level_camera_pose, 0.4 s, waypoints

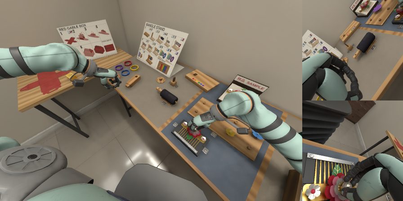R 179 456 183, 0 100 -1, -100 0 -1, 10, tips 12 27 104, 20 48 105, 5 51 105. L -188 324 339, 0 100 0, -86 0 -51, 0, tips 15 -33 90, 17 -42 91, 6 -37 57. Base. Camera 1316, -5 79 62, 100 6 0
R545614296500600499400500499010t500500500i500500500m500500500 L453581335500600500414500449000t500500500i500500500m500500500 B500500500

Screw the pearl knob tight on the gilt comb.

R545614296500600499400500496015t500497500i500503500m500503500 Lt501498500i500502498
